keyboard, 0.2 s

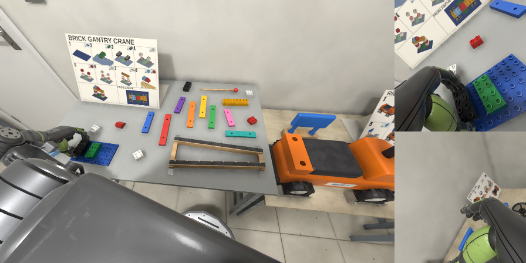R 409 84 206, -17 49 86, 99 5 16, 96, tips 15 -12 123, 21 106 124, 4 106 125, -13 107 122, -28 104 102. L -466 529 302, 0 100 0, -16 0 -99, 58, tips 15 -11 124, 24 -83 125, 7 -83 125, -10 -43 56, -22 -42 51. Base. Head 23 54. Camera 1362, 0 81 58, 100 0 0

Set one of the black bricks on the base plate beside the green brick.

L> a1 f2 x15
